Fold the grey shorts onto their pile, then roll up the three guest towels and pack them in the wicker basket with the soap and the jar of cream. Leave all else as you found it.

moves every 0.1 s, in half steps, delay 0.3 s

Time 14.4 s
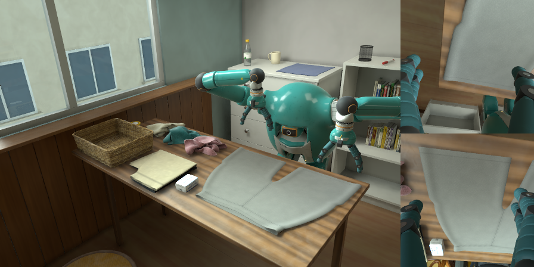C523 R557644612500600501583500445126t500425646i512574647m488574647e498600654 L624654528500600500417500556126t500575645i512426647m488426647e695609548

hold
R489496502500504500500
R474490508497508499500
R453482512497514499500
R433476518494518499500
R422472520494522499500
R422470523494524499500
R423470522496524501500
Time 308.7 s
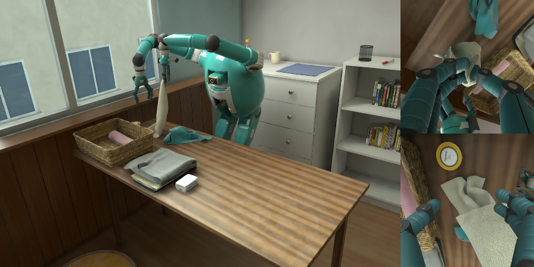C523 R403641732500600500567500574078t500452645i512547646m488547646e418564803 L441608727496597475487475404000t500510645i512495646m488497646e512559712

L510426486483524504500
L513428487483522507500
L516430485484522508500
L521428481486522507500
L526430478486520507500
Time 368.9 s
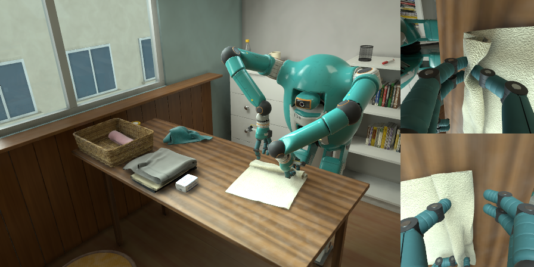C523 R564679603500600499567501574046t500468645i512531647m488531647e531567644 L593683569547572551452569446002t500514644i512495648m488494648e633608543

R503510501498500501500t500504499i500497499m500497499
R502518499496500505500t500501500i500499500m500499500
R502522499494502506500
R503524501
R503524501
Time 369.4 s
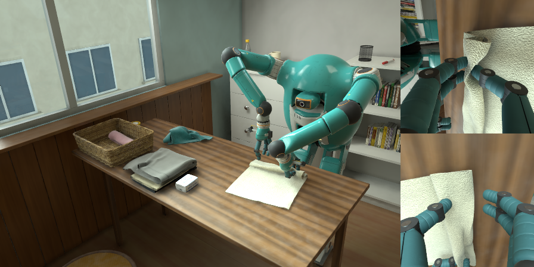C523 R564682603498600498567503574042t500470645i512529646m488530646e532568642 L593683569547572551452569446002t500514644i512495648m488494648e633608543

R500524500
R499524498
R500520500
R500514500
hold
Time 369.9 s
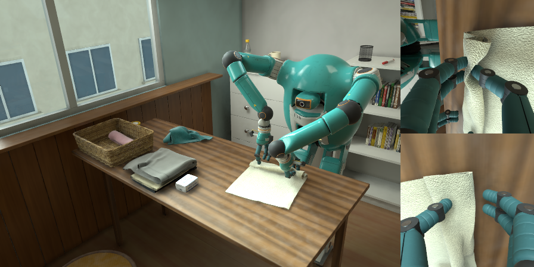C523 R564688603497600497568505574044t500469645i512530647m488530646e532573639 L593683569547572551452569446002t500514644i512495648m488494648e633608543

hold
Rt500498501
hold
Rt500502501i500496500m500496500
R498510501503498498500t500503501i500495500m500495500
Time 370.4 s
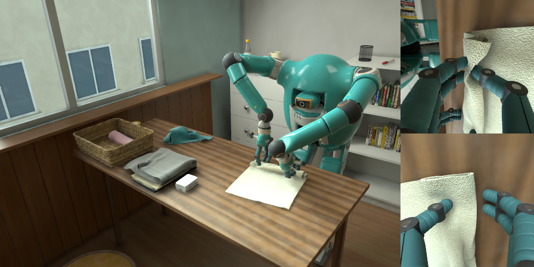C523 R564689603496600496568506573043t500470645i512530647m488530646e532574639 L593683569547572551452570446002t500514644i512495648m488494648e633608543

R498512501t500504501i500495500m500495500
R498514501t500504501i500495500m500495500
Rt500499501i500495500m500495500
R501512502i500495500m500495500
R501512502502498499500i500495500m500495500
R498512501i500495500m500495500
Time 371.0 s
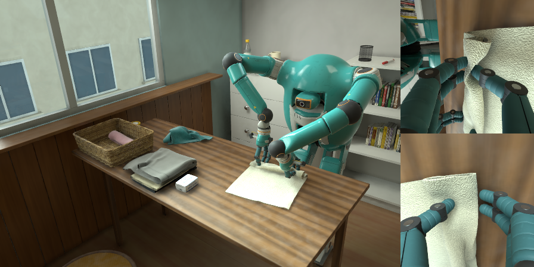C523 R563689602496600495567506574032t500474645i512524647m488524646e532574639 L593683569547572551452569446002t500514644i512495648m488494648e633608543

R497512499i500495500m500495500
R497512499502500499500i500495500m500495500
R497512499t500497501i500495500m500495500
R497512499502500499500i500495500m500495500
R496512498502500499500i500494500m500495500
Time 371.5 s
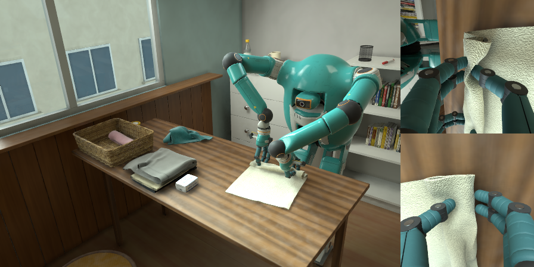C523 R563689602495600495567507574025t500475644i512517647m488518647e532574639 L593683569547572551452569446002t500514644i512495648m488494648e633608543

R496512498500500500500i500494500m500495500e504504492
R496512498i500494500m500495500
R495510496501500502500i500494500m500495500
R495510496499500503500i500495500m500495500
R495510496497500502500i500494500m500495500
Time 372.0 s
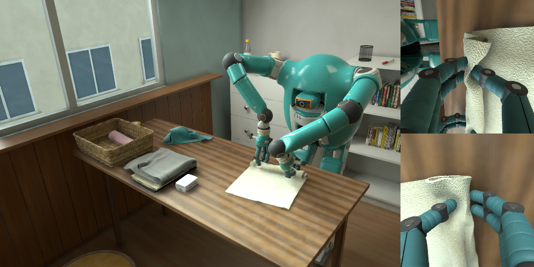C523 R563689601494600493567509574017t500476644i512510647m488511647e533573638 L593683569547572551452569446002t500514644i512495648m488494648e633609542

Ri500494500m500495500
R496510498500500500500m500495500
Rt500497501i500499499m500499499
Rt500502500i500496498m500497498
Rt500507500i500493497m500494497
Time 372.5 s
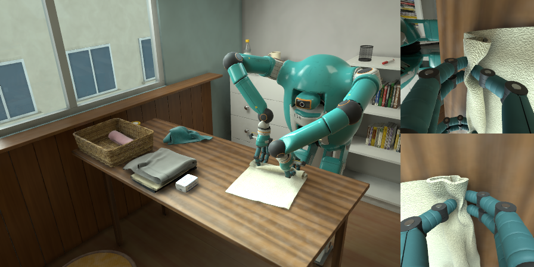C523 R562689600493599491567512574010t500476644i512502647m488505647e533573638 L593682569547572551452569446002t500514644i512495648m488494648e633608542

Rt500509499i500491496m500492497
Rm500493497
Rm500493497
Rt500508498i500492496
R499508503
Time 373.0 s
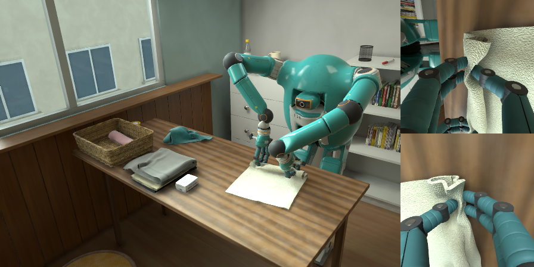C523 R562689600492599491566512574005t500478644i512500646m488501646e533573638 L593683569547572551452569446002t500514644i512495648m488494648e633608542

R499496503
R501484504
R508484512
R514490517503500498500i500492496
R519494521505500497500
R519496521
